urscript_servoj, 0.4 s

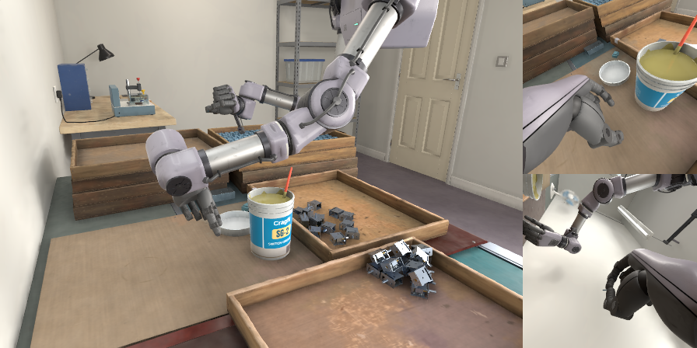R joints 0 -2 106 98 -66 -142, 496 -7 325, 81 58 -5, -48 71 52, 0, tips 15 41 108, 21 50 109, 5 44 65, -12 41 58, -28 39 53. L joints 28 25 45 -135 98 90, 440 333 106, -39 13 -91, -17 96 21, 31, tips 15 -15 124, 23 -78 126, 5 -43 74, -11 -40 66, -27 -37 60. Torso joints 591. Base. Camera 344 1045 476, -1 -95 -33, -100 1 0
servoj([-0.0015, -0.0389, 1.8512, 1.7174, -1.1446, -2.4737]) # right
rq_move(255) # right
set_thumb([0.015, 0.041, 0.108]) # right
set_index([0.021, 0.050, 0.109]) # right
set_middle([0.005, 0.044, 0.065]) # right
set_ring([-0.012, 0.041, 0.058]) # right
set_little([-0.028, 0.039, 0.053]) # right
servoj([0.4841, 0.4286, 0.7869, -2.3484, 1.7026, 1.5786]) # left
rq_move(172) # left
set_thumb([0.015, -0.015, 0.124]) # left
set_index([0.023, -0.078, 0.126]) # left
set_middle([0.005, -0.043, 0.074]) # left
set_ring([-0.011, -0.040, 0.066]) # left
set_little([-0.027, -0.037, 0.060]) # left
set_torso([0.591])
set_base([0.000, 0.000, 0.0000])

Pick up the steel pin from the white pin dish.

servoj([-0.0043, -0.0436, 1.8522, 1.7148, -1.1435, -2.4764]) # right
set_thumb([0.016, 0.044, 0.106]) # right
set_index([0.021, 0.047, 0.107]) # right
set_ring([-0.011, 0.042, 0.059]) # right
set_little([-0.027, 0.039, 0.053]) # right
servoj([0.4805, 0.4315, 0.7915, -2.3448, 1.7023, 1.5787]) # left
set_middle([0.005, -0.044, 0.075]) # left
set_ring([-0.011, -0.040, 0.067]) # left
set_base([0.008, -0.049, -0.2237])
